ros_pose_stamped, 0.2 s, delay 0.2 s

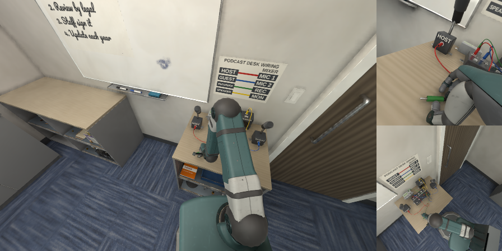R 510 79 3, 10 29 -95, 96 -27 2, 14, tips 17 27 106, 17 67 108, 6 43 74. Base. Camera 20 172 844, 67 -1 -74, -2 -100 0
pose: {position: {x: 0.5096, y: 0.0790, z: 0.0028}, orientation: {x: -0.785, y: -0.599, z: -0.132, w: 0.086}}
gripper: {position: 0.0135}
thumb: {thumb_x: 0.0175, thumb_y: 0.0266, thumb_z: 0.1063}
index: {index_x: 0.0175, index_y: 0.0669, index_z: 0.1080}
middle: {middle_x: 0.0064, middle_y: 0.0433, middle_z: 0.0741}
base: {forward: 0.0000, left: 0.0000, turn_left: 0.000}

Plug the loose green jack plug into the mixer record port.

pose: {position: {x: 0.5097, y: 0.0790, z: -0.0043}, orientation: {x: -0.785, y: -0.600, z: -0.132, w: 0.085}}
gripper: {position: 0.0095}
thumb: {thumb_x: 0.0175, thumb_y: 0.0316, thumb_z: 0.1070}
index: {index_x: 0.0175, index_y: 0.0619, index_z: 0.1080}
middle: {middle_x: 0.0065, middle_y: 0.0437, middle_z: 0.0735}
base: {forward: -0.0001, left: 0.0000, turn_left: 0.000}
